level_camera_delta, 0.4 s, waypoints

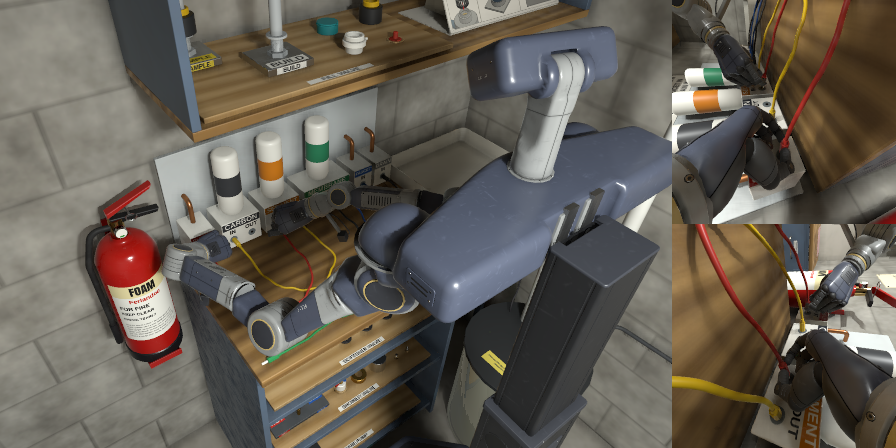R -147 973 1128, -44 68 58, -80 0 -61, 1, tips 18 37 105, 18 61 108, 6 46 62, -10 44 56, -22 42 50. L -320 969 1007, -41 69 60, -82 0 -57, 3, tips 18 -34 106, 19 -58 108, 6 -45 63, -10 -44 56, -22 -42 51. Base. Camera 1040, 1 65 76, 100 -1 0

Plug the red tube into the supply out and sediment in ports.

R495493506500500500499t500512493i502490495m500500500r500500500l500499501 L495498505500500500497t500489495i502511494m500500500r500500500l500500500 B500500500
